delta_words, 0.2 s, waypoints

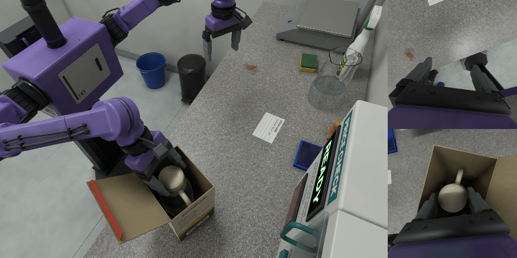R -89 535 252, 43 88 -22, -46 0 -89, 71. L 63 473 671, 0 100 0, -88 0 -48, 94. Camera 718, -5 80 60, 100 6 0

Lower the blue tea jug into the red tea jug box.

R left 1 up 8 away 1 tipaway 0 open 6 L right 0
